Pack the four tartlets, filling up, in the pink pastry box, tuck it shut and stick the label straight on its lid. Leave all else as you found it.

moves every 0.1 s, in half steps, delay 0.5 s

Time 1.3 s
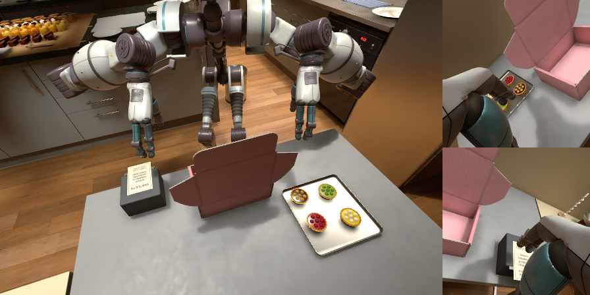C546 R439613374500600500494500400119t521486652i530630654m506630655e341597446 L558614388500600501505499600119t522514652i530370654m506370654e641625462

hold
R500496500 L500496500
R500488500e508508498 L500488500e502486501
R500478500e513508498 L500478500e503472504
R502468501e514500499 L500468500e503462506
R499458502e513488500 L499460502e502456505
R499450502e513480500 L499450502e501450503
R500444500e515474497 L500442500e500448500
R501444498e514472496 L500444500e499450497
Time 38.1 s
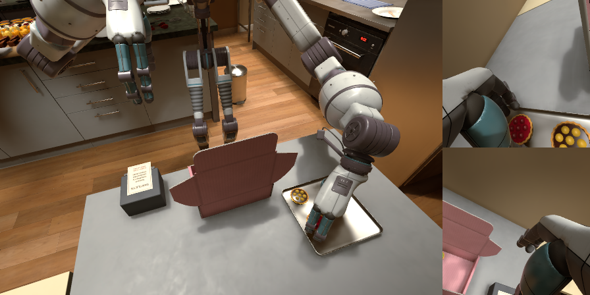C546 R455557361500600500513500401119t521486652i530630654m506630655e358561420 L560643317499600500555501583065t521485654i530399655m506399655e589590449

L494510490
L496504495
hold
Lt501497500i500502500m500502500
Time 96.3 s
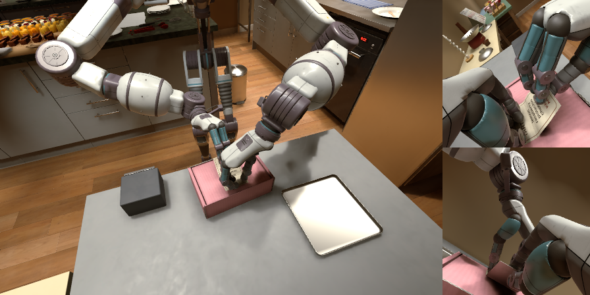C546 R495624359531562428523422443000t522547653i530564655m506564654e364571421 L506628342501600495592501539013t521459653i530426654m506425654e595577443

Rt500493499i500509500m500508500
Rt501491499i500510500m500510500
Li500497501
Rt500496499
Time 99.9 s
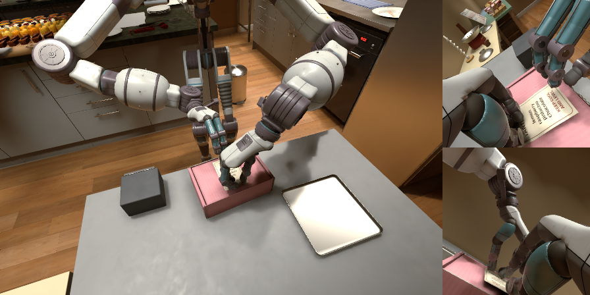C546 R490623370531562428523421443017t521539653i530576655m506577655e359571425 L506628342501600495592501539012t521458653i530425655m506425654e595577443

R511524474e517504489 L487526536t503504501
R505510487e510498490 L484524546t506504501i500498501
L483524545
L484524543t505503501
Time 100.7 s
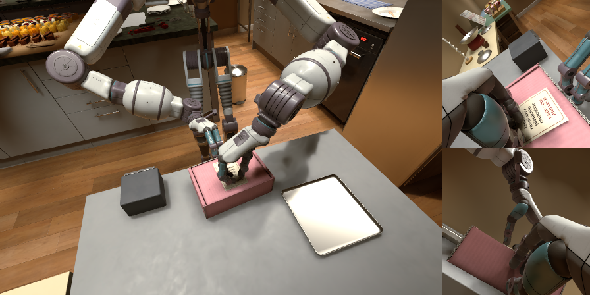C546 R489642377531562428524421443016t521539654i530576655m506575654e361581429 L503629347501600494592502539013t520459653i529427654m506425654e597578446

L488504530t505503500i500495500m500498500
L496480507e506486497
Rm500503501 L505468469t502503500i500497500
L514474431t497500500i500501500
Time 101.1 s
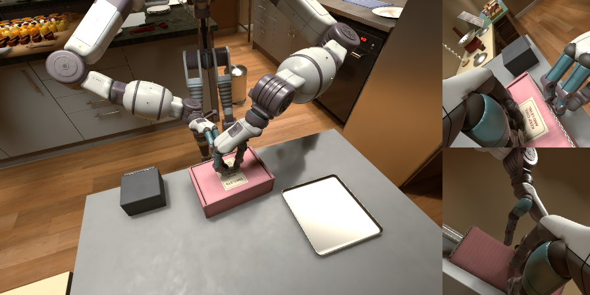C546 R489642377531562428524421443016t521539654i530576655m506574654e361581429 L500629356501600494592501539014t521460653i529426655m506425654e600580449

L518496412t496498499
L519504410i500503499
Rm500498499 L516516427
L510536456t499500500
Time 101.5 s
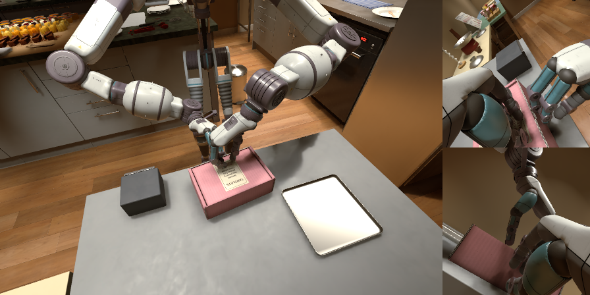C546 R489642376531562428524422443017t521539654i530576655m506577655e361581429 L498628361501600495592501539019t526462654i530421655m506424654e602580451

L501538489
L492522519
L485516537e517506516
L480516546t502499500
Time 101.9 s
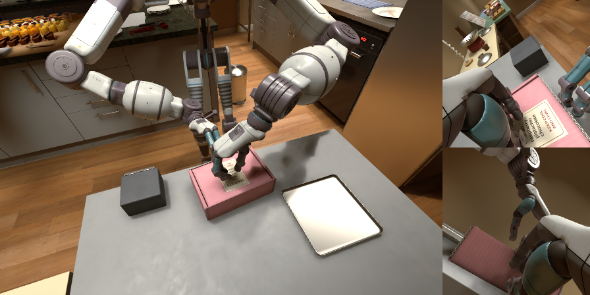C546 R489642376531562428524422442018t521539654i530576655m506578655e361580428 L501624345501600495592501539018t522461653i530422655m506423654e595577443

L482516547t503496500i500502500m500502500
L479516548
L479516548t503497500
L481516549t504499500
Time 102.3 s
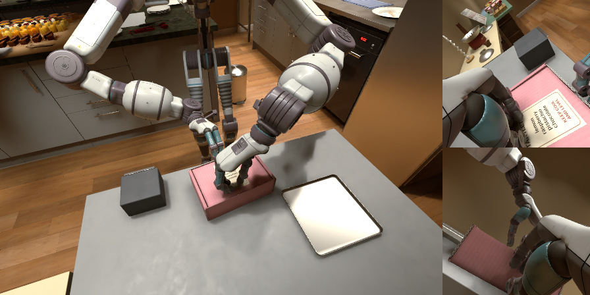C546 R489642376531562428524422442017t521539654i530576655m506577655e361580428 L502629340501600495592501539016t520460653i530424654m506423654e592578441

L479516548t505500500i500499500
L479516548t504501501i500498501
L484500539t504502501i500497501m500499500
L491474520t504503501i500496501m500498500
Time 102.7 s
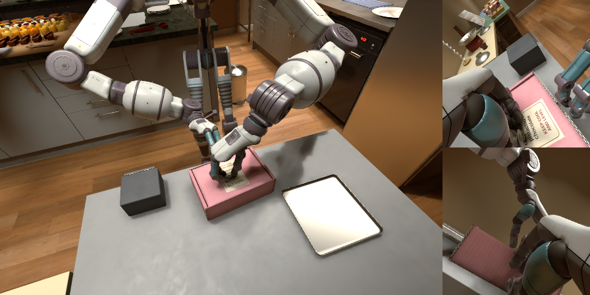C546 R489642376531562428524422442017t521539654i530576655m506577655e361580429 L498629349501600494592501539012t518458652i530427654m506424654e595579445

L498462504t502505500i500495500m500496500
L501472498t500505500i500495500m500496500
hold
hold
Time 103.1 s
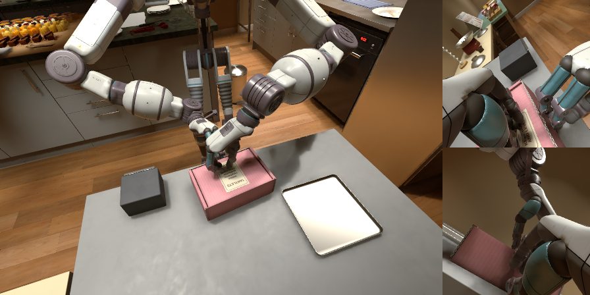C546 R489642376531562428524422442017t521539654i530576655m506577655e361580429 L495629357501600494592501539011t517458652i530427653m506425654e598581448

hold
hold
hold
R500500504
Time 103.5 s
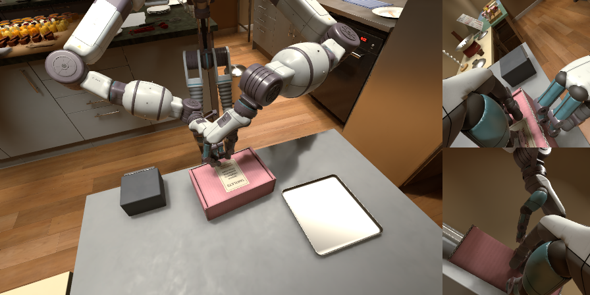C546 R489642376531562428524422442017t521539654i530576655m506577655e361580429 L494624360501600495592501539020t521462653i530422654m506422654e599579448

hold
hold
hold
R492492519t500498500i500502500m500502500 L508480502t500504500i500497500m500496500e510484498
R481482535t500494500i500506500m500506500 L521458502t500507500i500494500m500493500
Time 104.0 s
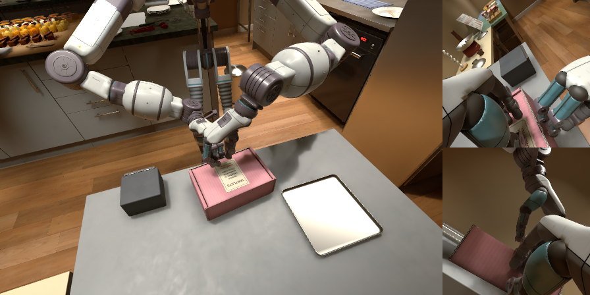C546 R489642376531562428524422442017t521539654i530576655m506577655e361580428 L494624360501600495592501539023t521464653i530420654m506420654e599579448

R465464540t500492500i500509500m500508500 L548444499
R454450534i500507500m500507500 L573450499
R446438521e440454522 L593454495
R443438508e440446522 L600458495
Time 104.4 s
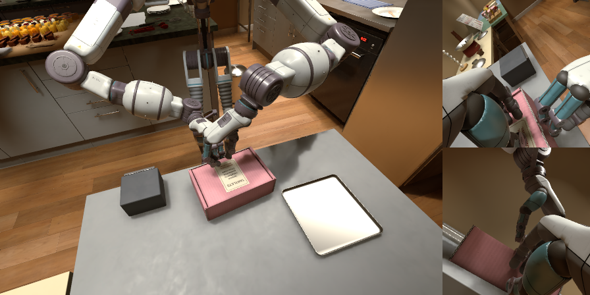C546 R489642377531562428524422442017t521539654i530576655m506577655e361580429 L494624360501600495592501539023t521464653i530420654m506420654e599579448

R452448501e450454521 L600460492
R466460500 L592462493
R481480501 L575470495
L556476496
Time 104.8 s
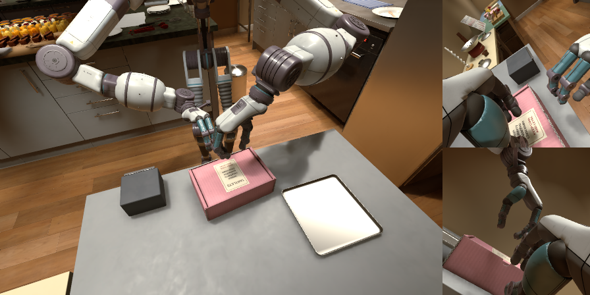C546 R481633384531562428524422442032t521532654i530585655m506585654e353577433 L506613360501600494592501539036t521470653i530414654m506414654e605573450

L530488498
R501502498
hold
hold
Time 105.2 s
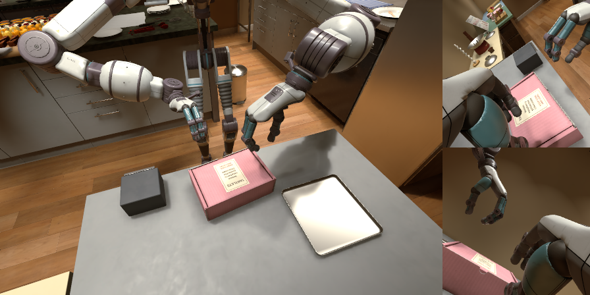C546 R472623385531563429524422442034t521531653i530585655m506585655e342567437 L526604358501600494592502539036t521470653i530414654m506413654e615567457

hold
hold
hold
hold
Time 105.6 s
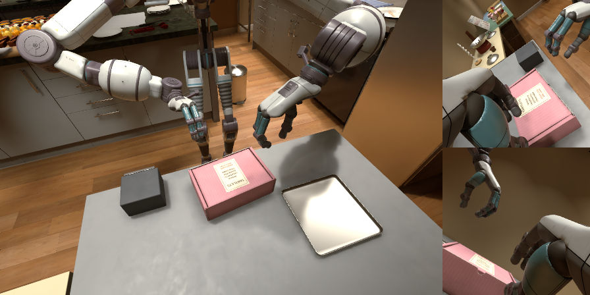C546 R472623385531563428524422442034t521531654i530585655m506585655e341566438 L531602358501600494592502539036t521470653i530414654m506413654e618565460

hold
hold
hold
hold
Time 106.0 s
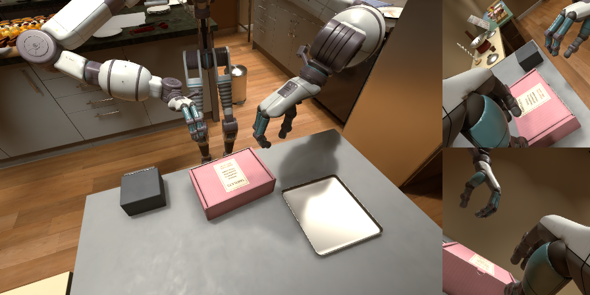C546 R472623385531562428524422442034t521531653i530585655m506585655e341566438 L531602358501600495592501539036t521470653i530414654m506413654e618565460

hold
hold
hold
hold
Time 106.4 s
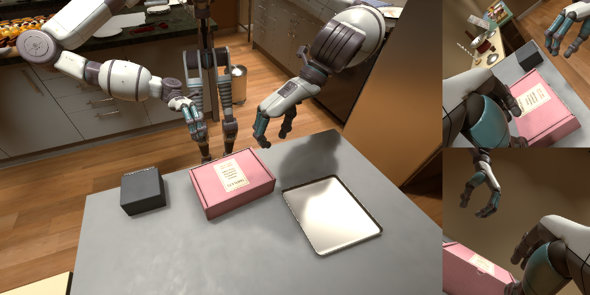C546 R472623385531562428524422442034t521531654i530585655m506585655e341566438 L531602358501600495592501539036t521470653i530414654m506413654e618565460

done
